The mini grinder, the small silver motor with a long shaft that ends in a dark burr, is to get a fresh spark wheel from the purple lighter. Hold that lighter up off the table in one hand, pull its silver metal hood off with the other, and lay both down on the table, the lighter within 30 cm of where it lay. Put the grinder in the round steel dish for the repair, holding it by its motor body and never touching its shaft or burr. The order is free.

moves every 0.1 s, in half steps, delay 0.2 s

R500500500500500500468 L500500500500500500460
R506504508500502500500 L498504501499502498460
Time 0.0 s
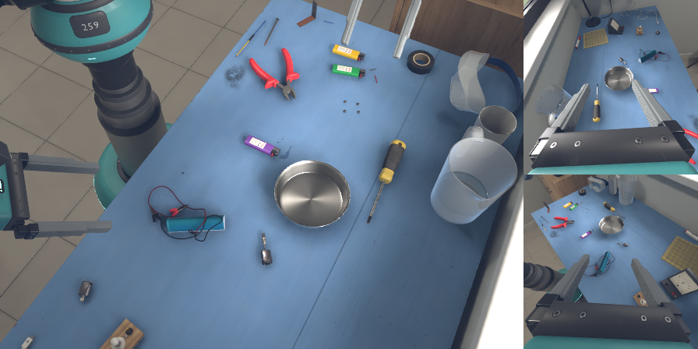C560 R447653331570564532531512406080e363642357 L550653402470560426410507542080e526659480

R514512520498506501500 L495508504498504492460
R526524536498512501500 L491516509498506486460
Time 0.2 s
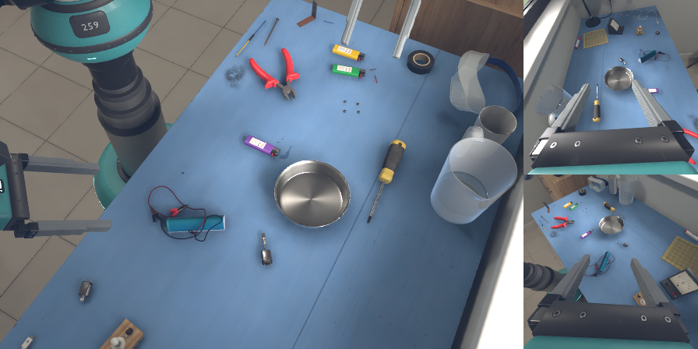C560 R447653332570564531531512406073e363642357 L550653402470560426410507542075e526659480

R536536552498518501500 L486522513495508480500
R546544564496524502500 L484530517495510476500
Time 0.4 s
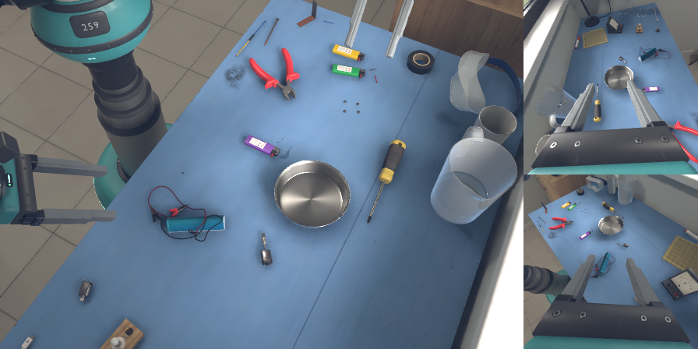C560 R449655334570565529528512405055e362644357 L549654403471560426411511544057e526660480

R552546573497526504500 L482534518493512472500
R554548576496526502500 L480534518492514470500
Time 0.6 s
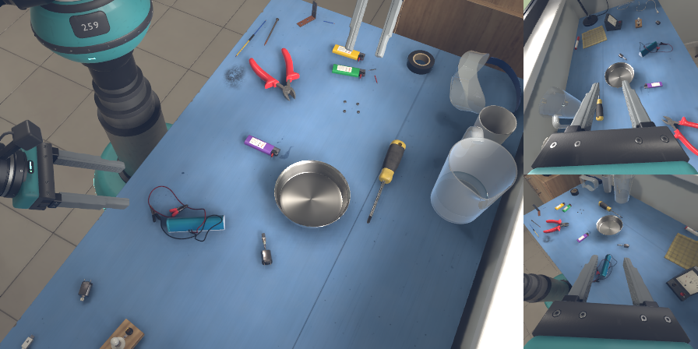C560 R454659341572566523521511403048e358647358 L547657404473561425413519546039e524663482

R554550576496526502500 L480534518493514468500
R552548577496526502500 L480536518494514469500
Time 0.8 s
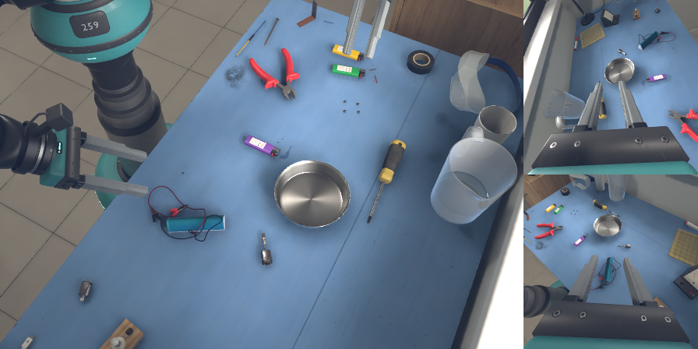C560 R460664349573567515511510401048e356649359 L545661406477562425418529550030e521668483

R553548579496526502500 L481536520494514469500
R554548576498526501500 L483534519492514470500
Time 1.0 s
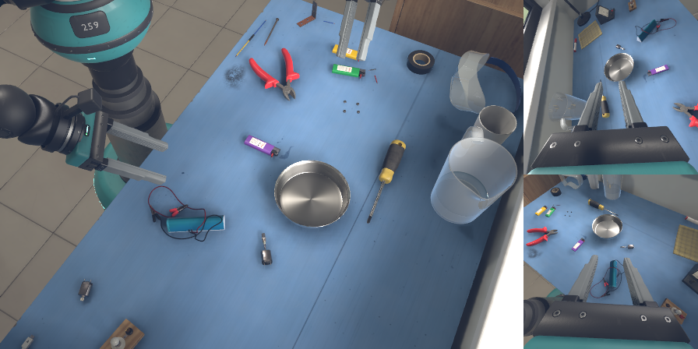C560 R465669357573568506501508400048e357651359 L543664408481563425425540553030e518672485

R553548574498526501500 L480534518492514470500
R552548573496528502500 L480534518494514469500
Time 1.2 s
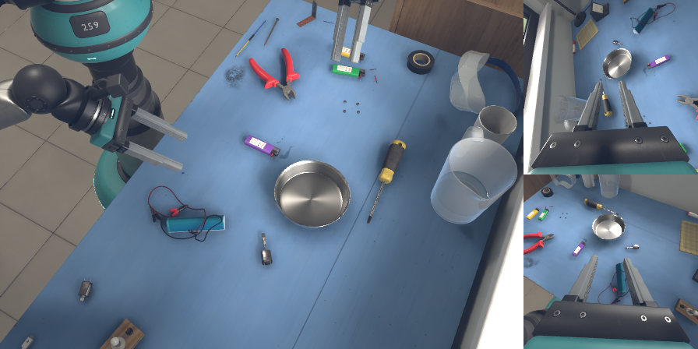C560 R471675366573568499492506401048e361653358 L541668410484563424433549556030e514676486

R552546573496528502500 L480534518494514469500
R553548574496528502500 L482534518494514469500
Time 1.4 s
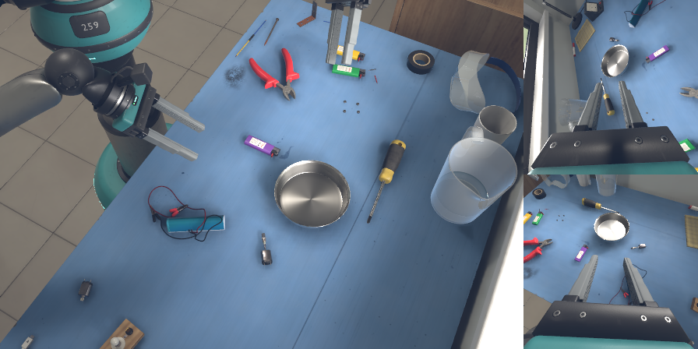C560 R477680374572569491483505402048e369656358 L539672412487563423442558557030e510681488

R551548573496528502500 L482534518492514470500
R550550572496526502500 L481532516492514470500
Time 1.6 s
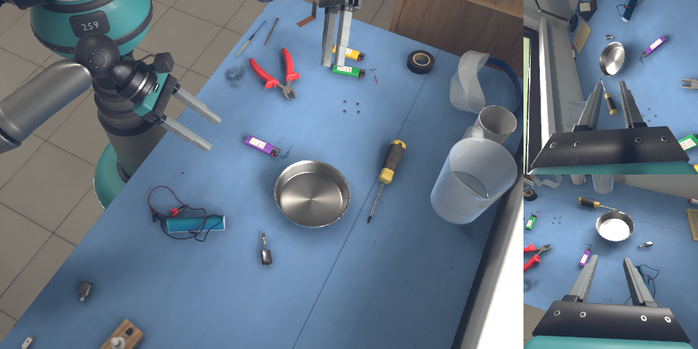C560 R482685383570569483473504404048e380660359 L537676414491563423453565559030e505685489

R550552567496524502500e605530554 L481530516493512472500
R546558554498520501500e582510543 L483528515495512476500
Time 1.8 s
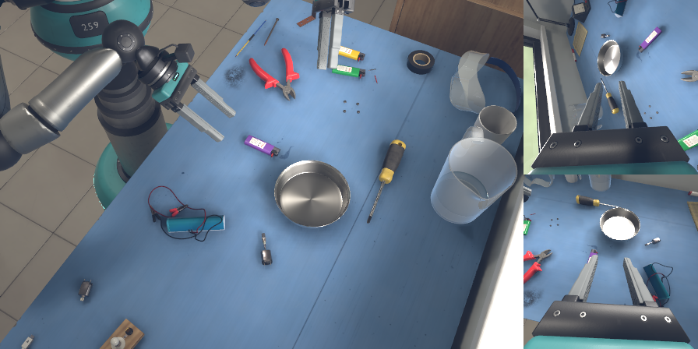C560 R488690391568569475463502407048e393665363 L535680416494562421463572559030e499689490

R535560532498514501500e552506530 L486522513497510479500
R524554513e526510521 L491516509497508484500
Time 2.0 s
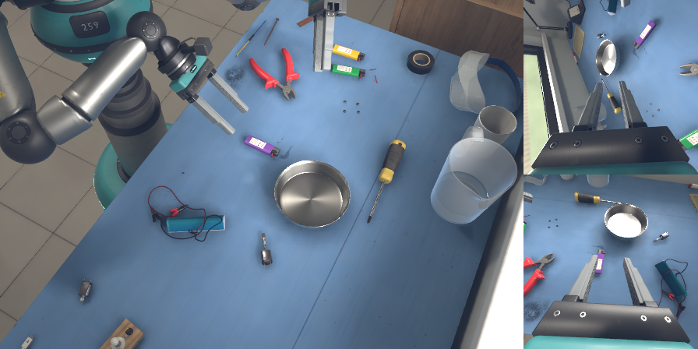C560 R493696398565569468456501410048e405668369 L533683418497560420474576559030e493692490

R515542504500502500500e507516514 L494512505497504488500
R509528500 L495508503498502492500
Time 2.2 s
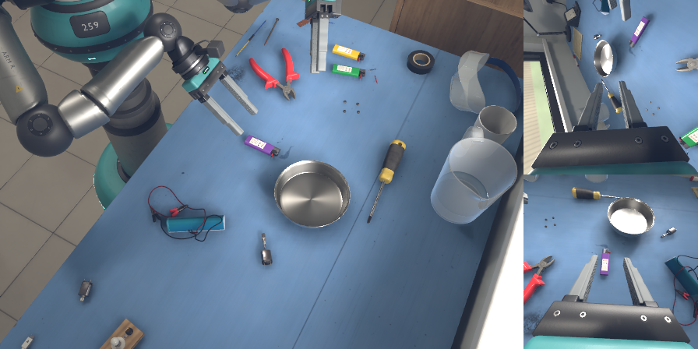C560 R496703401563569465452500412048e411668372 L531685419498560420482579559030e489694491

R504520498 L496504502500502496500
R504510498 L499502503499502498500
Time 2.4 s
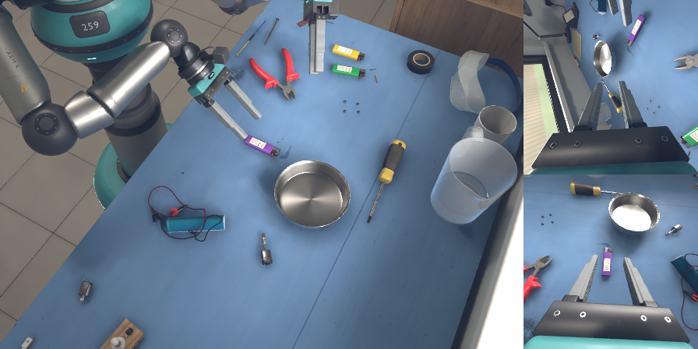C560 R498707401563569464451500413048e412670374 L531686420500559419485580558030e486696491

hold
R500500500
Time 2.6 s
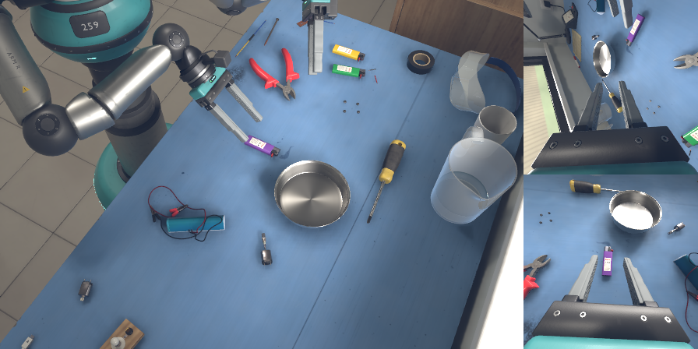C560 R498709401563569465451500413048e412671375 L530687420500559419487580558030e485696491

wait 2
R500502500
R506514499
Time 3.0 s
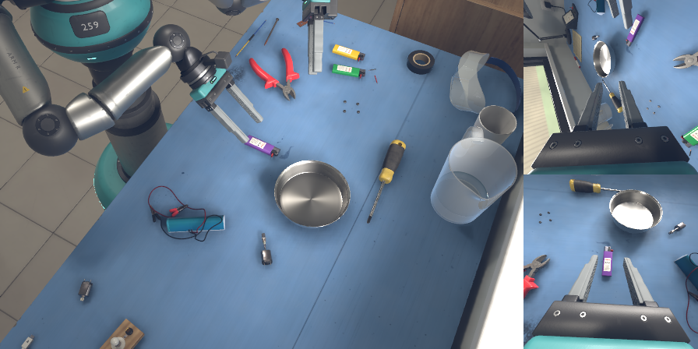C560 R498709401563569465451500413048e412671375 L530687420500559419487580558030e485696491

R511528499
R513538498500498500500
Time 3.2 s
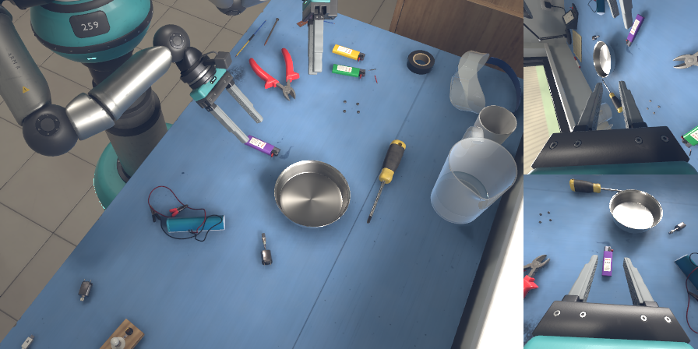C560 R498709401563569465451500413048e412671375 L530687420500559419487580558030e485696491

R513542498500496500500e503498501
R510536497e507486497
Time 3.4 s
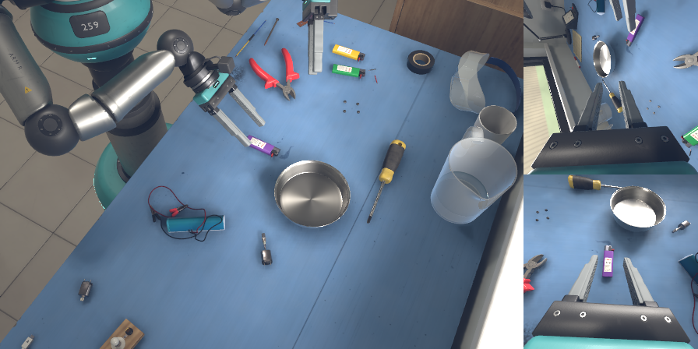C560 R500713401563569465451500413048e412672375 L530687420500559419487580558030e485696491

R508526498e509486496
R504518500e505492497 L500502500
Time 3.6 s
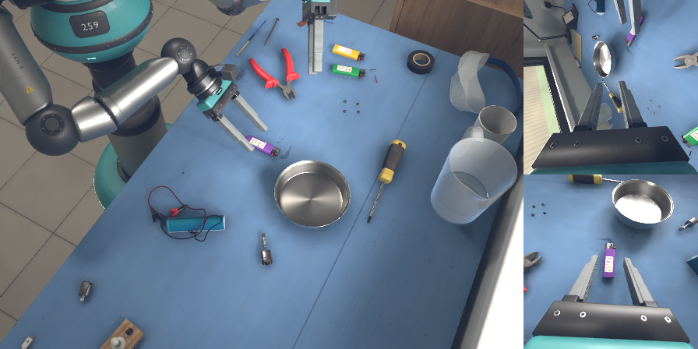C560 R501717400563569465453499412048e412673376 L530686420500559419487580558030e485696491

R502512499e504494498
R500506500
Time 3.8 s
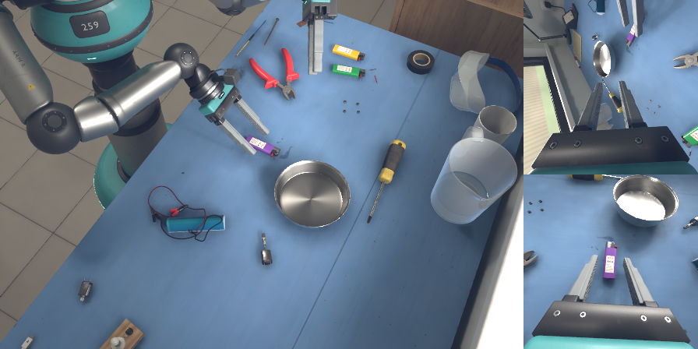C560 R502720400564569466453499412048e413671376 L530687420500559419487580558030e485696491

hold
hold
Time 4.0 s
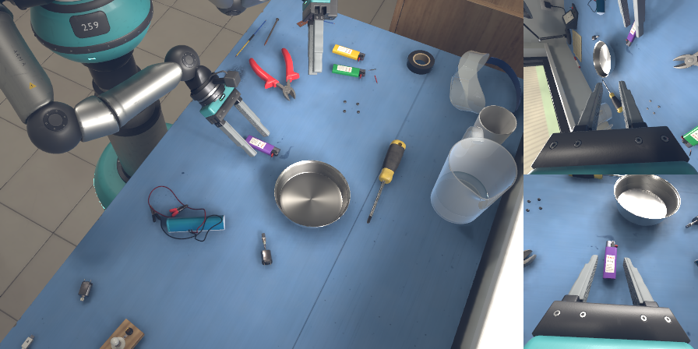C560 R502721400564569466453500412048e414671375 L530687420500559419487580558030e485696491

R500500500500500500460
R500500500500500500460
R500500500500500500460
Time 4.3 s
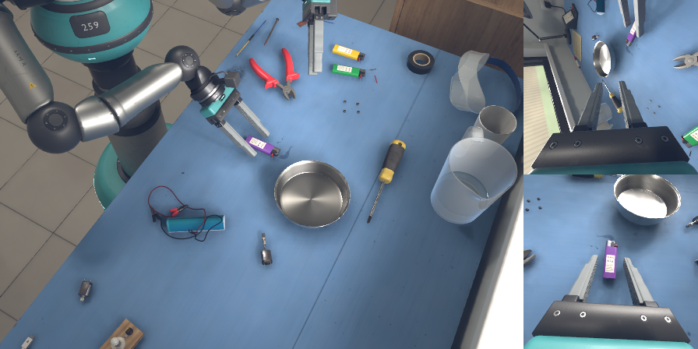C560 R502721400564569466453500412048e414671375 L530687420500559419487580558030e485696491

R500500500501500502462
hold
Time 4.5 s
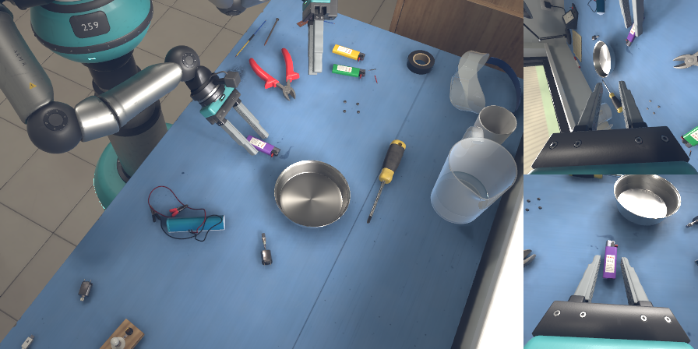C560 R502721400564569466453500412034e414671375 L530687420500559419487580558030e485696491

R499500498500500500500
R500490500 L501502497
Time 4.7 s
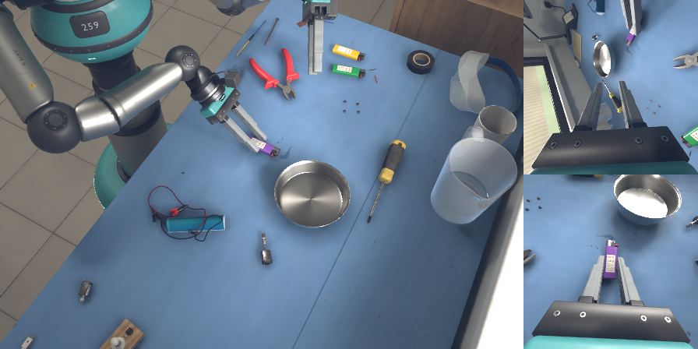C560 R502721400563570466453500412023e414671375 L530687420500559419487580558030e485696491

R500472500 L502504495
R504452500504496498500 L502508490499500498500
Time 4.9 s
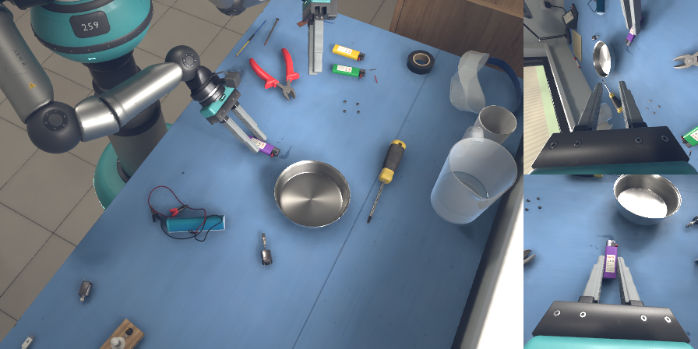C560 R502721400563570466453500412022e414670375 L530687420500559419487580558030e485696491

R513436498511492499500 L501512488
R521442499517486499500 L501514484499498498500
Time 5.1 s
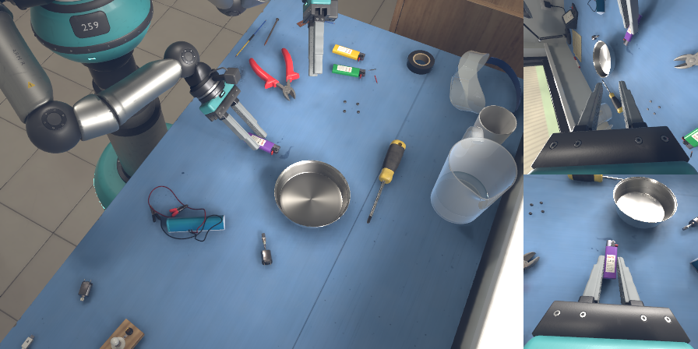C560 R502717400563570466453500412022e414669375 L531687419500558419487580558030e485696490

R530466499523478498500 L504516480499498498500
R534484497528474498500 L502518477
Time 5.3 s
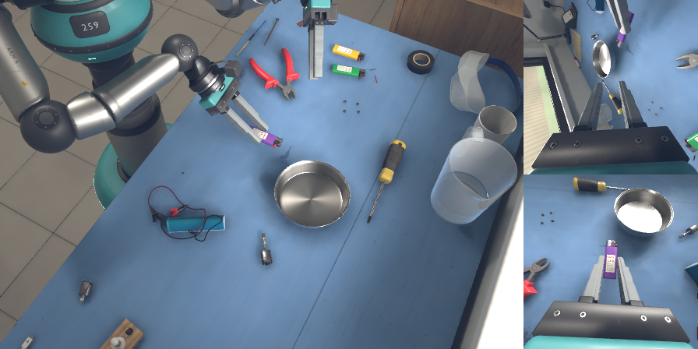C560 R504710400565571472456505410022e413666373 L531689418500558419488581558030e484697490

R534488497530474499500 L501520475499500498500
R532488498530474497500 L502518477
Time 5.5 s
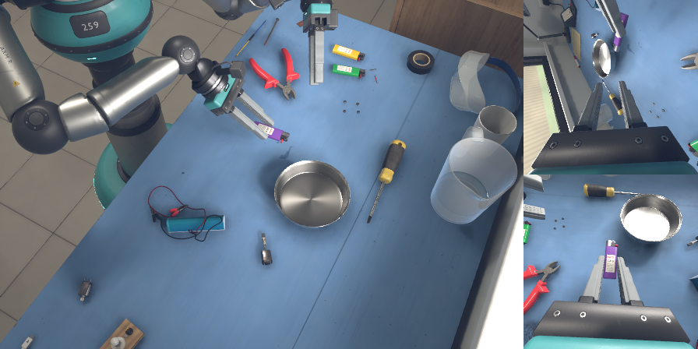C560 R507707400567573485464513407022e412664370 L531691415501558419488581557030e483698489

R532488498531474496500 L500516478
R532488498530476497500 L499516480
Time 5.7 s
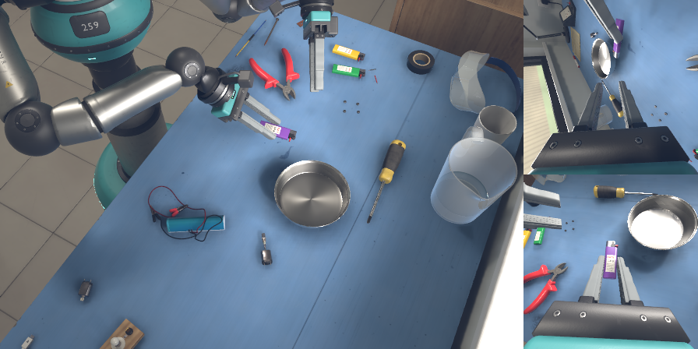C560 R511706399568573499473524407022e410662369 L531693413501558418489581557030e483699488

R532486498530476497500 L500512482
R530486499528476498500 L501510484
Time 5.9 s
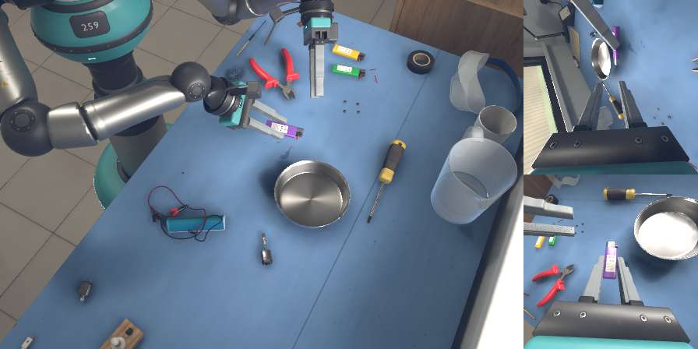C560 R514705399568572514482535408022e409661368 L531695410501558418489581557030e483700486

R524488500523480498500 L500508487
R518492500517484499500 L500508491
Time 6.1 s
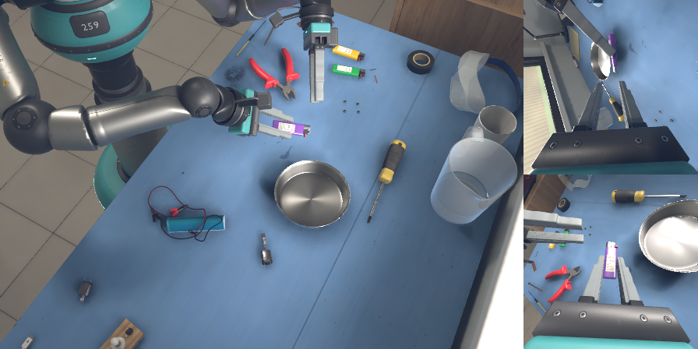C560 R518703398567569528490545411022e410660368 L531696409501558418489581557030e483700485

R512494501513488498500 L501506493498498501500
R508496503510492497500 L499504494
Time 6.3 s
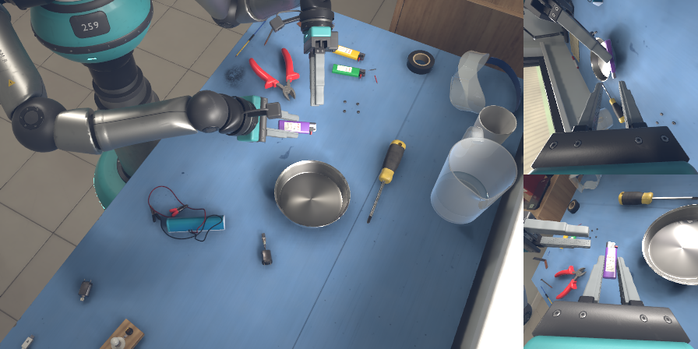C560 R520702398565566537496552415022e413661370 L531697407501558418489581557030e483700485

R505498502506494499500 L499504494500500500500
hold
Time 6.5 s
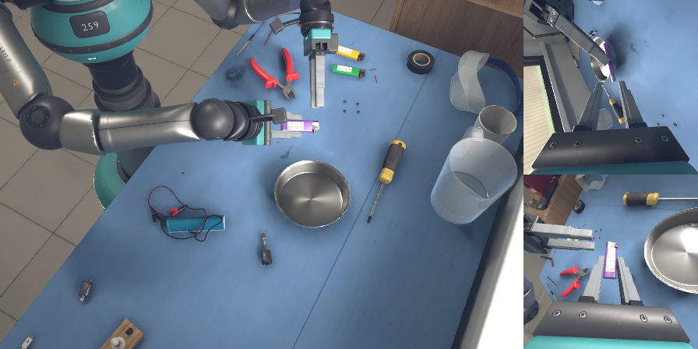C560 R521701398564564543500556417022e415663372 L532697406502557418488582557030e482701484

L501502497
hold
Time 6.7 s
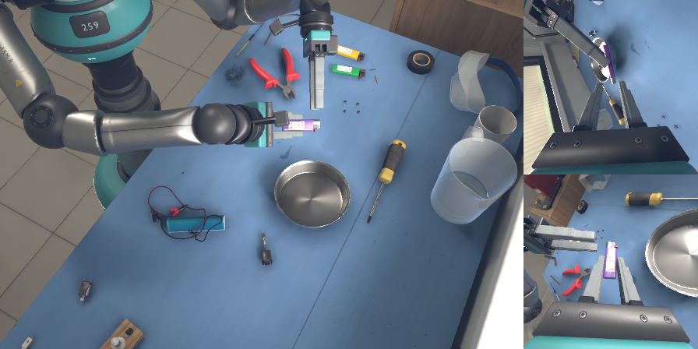C560 R522701398563563545502557418022e416663373 L531698406502557418488581557030e482701484

hold
hold
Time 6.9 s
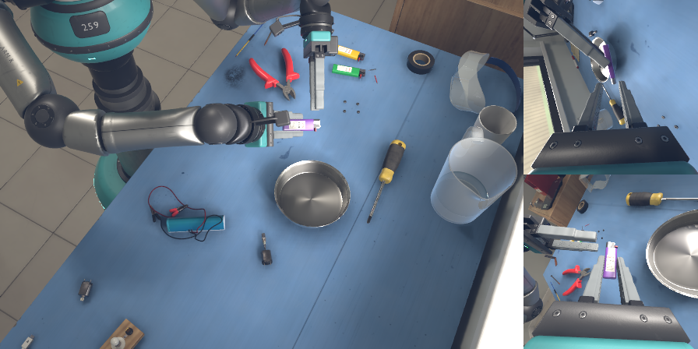C560 R522701399563563545502557418022e416663373 L531698406502557418488581557030e482701484

hold
L501506497500496504500
L502512495500494509500
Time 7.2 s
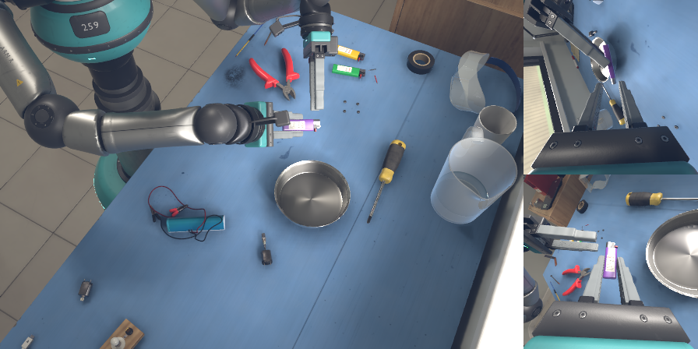C560 R522701399563563545502557418022e416663373 L531698406502557418488581557030e482701484

L503514492499492512500
L504516489500490513500
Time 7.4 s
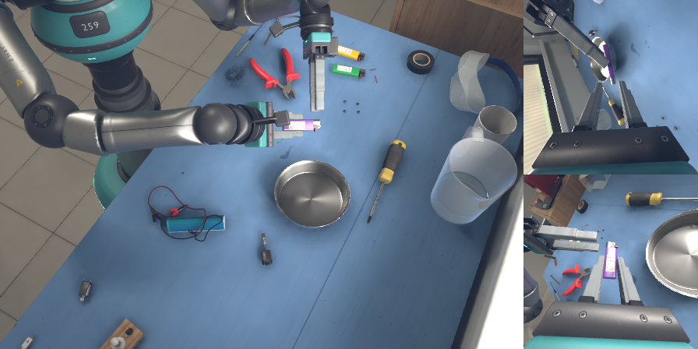C560 R522701399563563545502557418022e416663373 L532699405502557418485581557030e482701483

L504516485501492511500
L502516481501496506500
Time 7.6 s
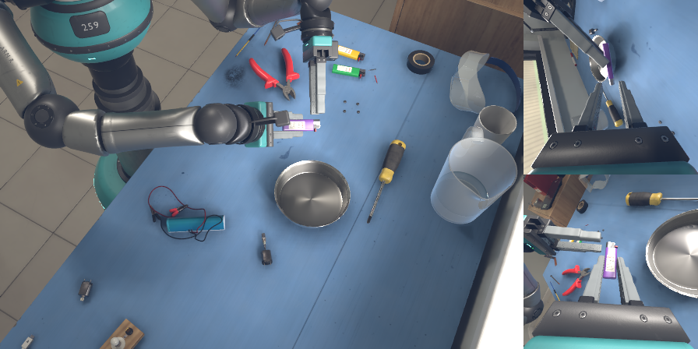C560 R522701398563563545502557418022e416663373 L532700404502557418480581556030e481702483

L499514485499498503500
L499508489
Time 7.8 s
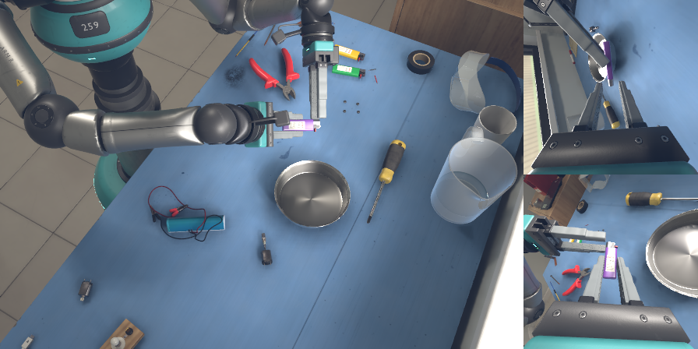C560 R522701398563563545502557418022e416663373 L532702402502557418476580555030e481702481

hold
L502500499
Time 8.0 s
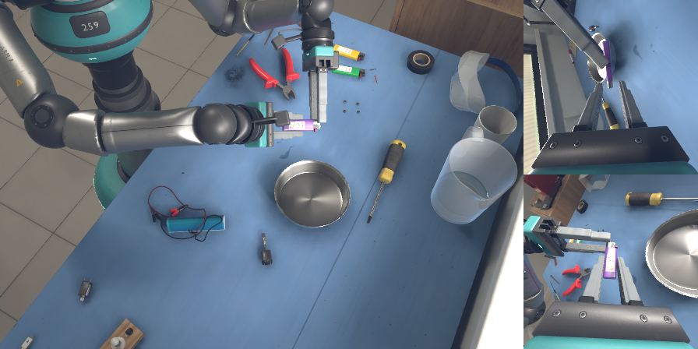C560 R522701398563563545502557418022e416663373 L532704401502557418475580555030e481703480

L501500502500500500470
L500500500
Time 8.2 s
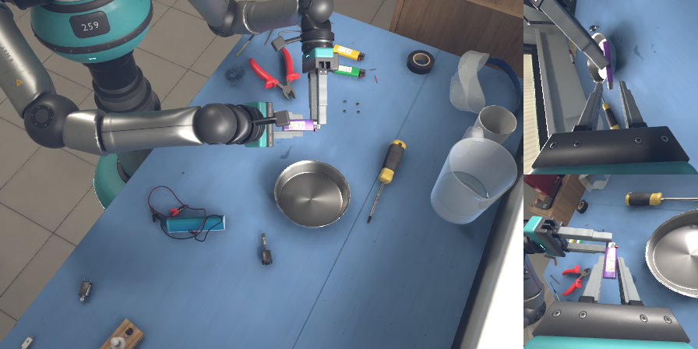C560 R522701398563563545502557418022e416663373 L532704400502557418475580555030e481703480

hold
hold
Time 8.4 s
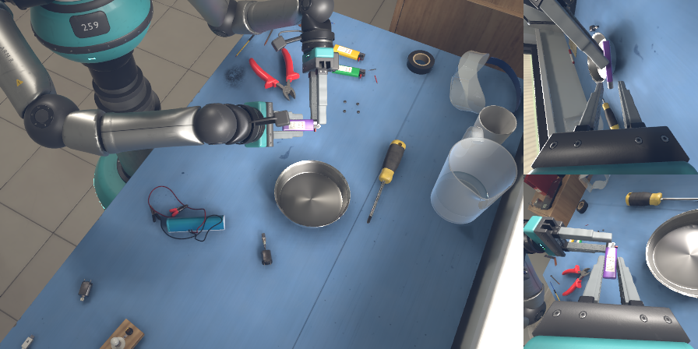C560 R522701398563563545502557418022e416663373 L532704401502557418475580555023e481703480

hold
hold
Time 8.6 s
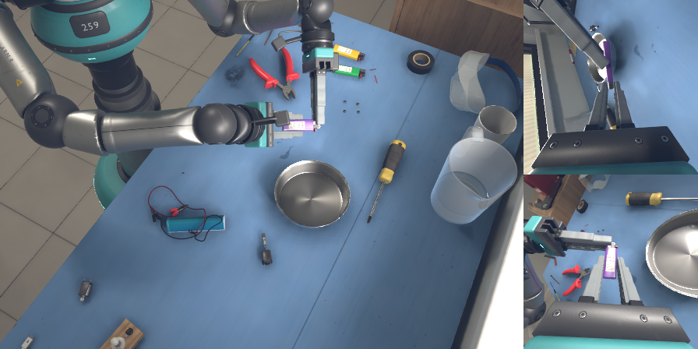C560 R522701398563563545502557418022e416663373 L532704400502557418475580555010e481703480

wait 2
L512502503
L524504504
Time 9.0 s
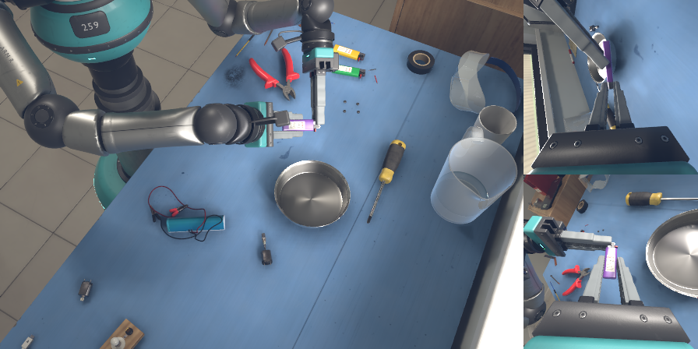C560 R522701398563563545502557418022e416663373 L532704400502557418475580555010e481703480

L531506505
L531506505
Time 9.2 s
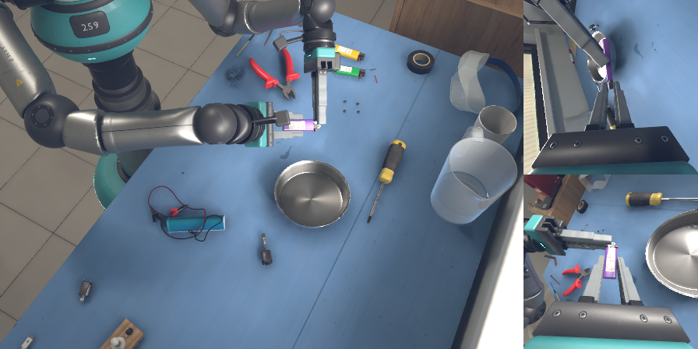C560 R522701399563563545502557418022e416663373 L534704401502557418475580555010e481703480

L531506505
L530508503
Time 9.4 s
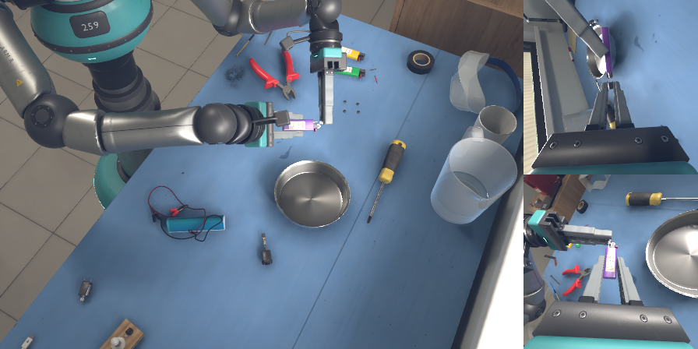C560 R522701398563563545502557418022e416663373 L537705401502557418475580555010e483702480

L523506502
L514502502
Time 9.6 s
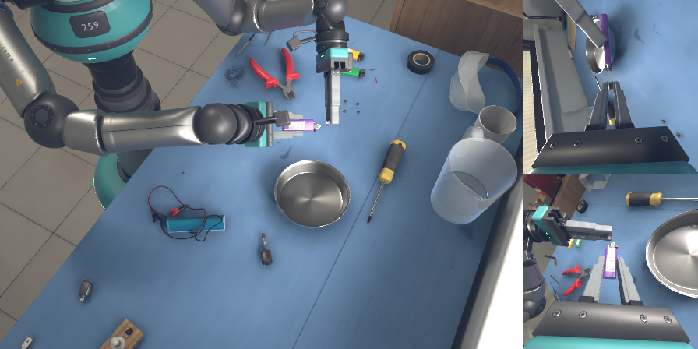C560 R522701399563563545502557418022e416663373 L541705402502557418475580555010e485702480

L505500502
hold
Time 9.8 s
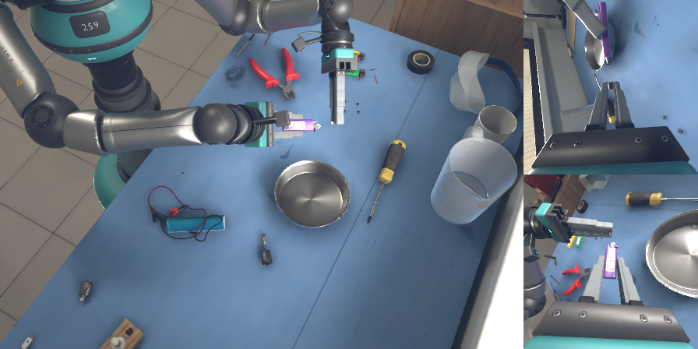C560 R522701398563563545502557418022e416663373 L543706402502557418475580555010e487701479

hold
R497500499497500499500 L503502501502496504500
R493504499494500496500 L504504500503492510500
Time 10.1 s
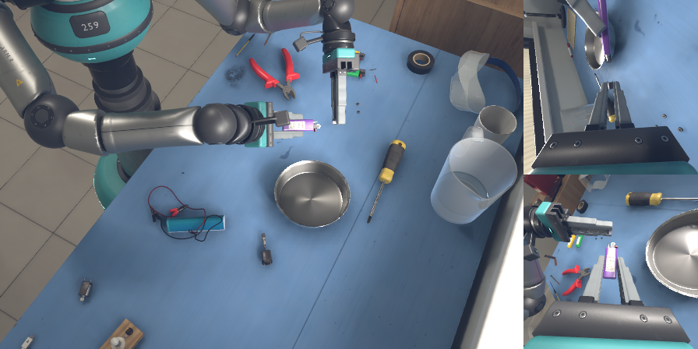C560 R522701398563563545502557418022e416663373 L543706402502557418475580555010e488701479

R488506499491500495500 L509504500503488516500
R484510499488500494500 L512506501506482522500
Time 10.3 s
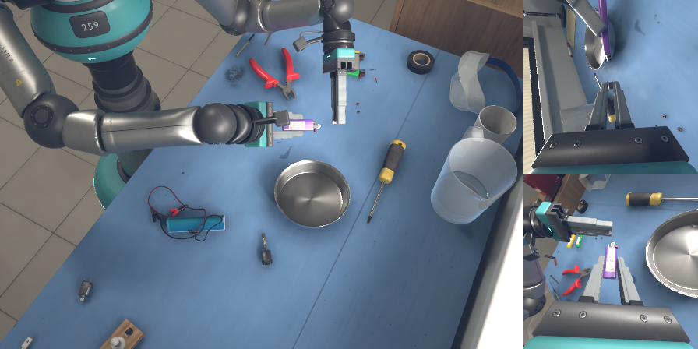C560 R522701398563563545502557418022e416663373 L543706402502557418473579555010e488701479

R479512499484500494500 L514508502508480525500
R475514499480500492500 L513508500507478528500
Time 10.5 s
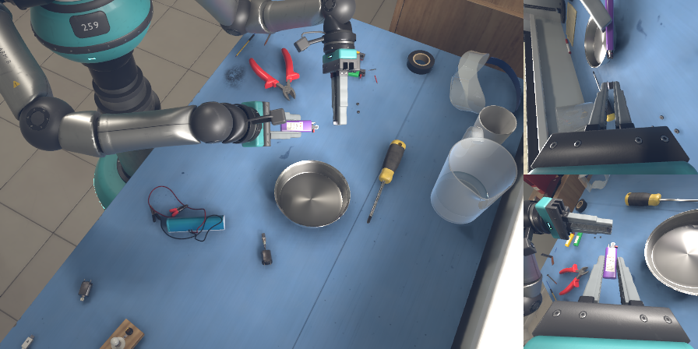C560 R521702398565563543503554416022e414664372 L544707402502558419467577554010e488701479

R472514498480500492500 L514508502507476528500
R472516498480498490500 L514506502507476528500
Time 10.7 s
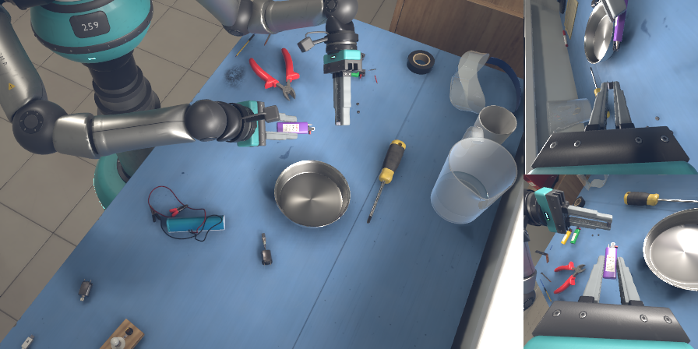C560 R518703398566564539504549413022e411664370 L546707403503561421455572553010e490701478

R472516498478498491500 L514508502507478528500
R471516500478500491500 L514508502507478528500
